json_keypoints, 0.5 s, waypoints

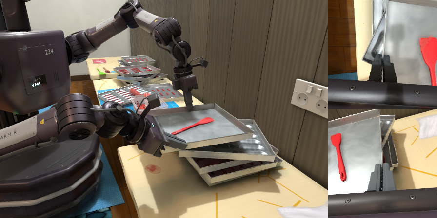R 685 -53 155, 60 63 -50, 66 -74 -14, 3. L 618 209 156, 22 1 -98, 66 -74 14, 2. Camera 868 -559 481, -39 84 -38, 91 42 0
{"right": {"points": [613.9, -128.8, 215.2, 677.8, -44.9, 156.8, 692.8, -61.6, 153.6]}, "left": {"points": [591.7, 208.3, 273.3, 625.0, 200.9, 157.7, 610.3, 217.6, 154.6]}}

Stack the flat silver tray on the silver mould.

{"right": {"points": [677.1, -73.8, 201.4, 743.9, 7.7, 143.1, 757.0, -7.5, 140.4]}, "left": {"points": [660.7, 263.3, 259.8, 693.5, 256.9, 144.1, 680.4, 272.4, 141.3]}}
